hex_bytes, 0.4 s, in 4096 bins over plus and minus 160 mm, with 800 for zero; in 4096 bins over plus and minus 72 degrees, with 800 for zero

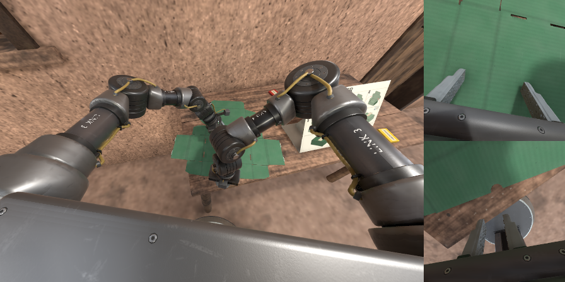R 46 610 203, 0 100 0, 98 0 -20, 30. L 65 627 475, 50 86 -6, -10 0 -99, 96. Base. Head 8 55. Camera 649, 0 82 57, 100 0 0

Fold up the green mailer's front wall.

8057FE802800800800BA07C17B98668168007DC209800800800800800
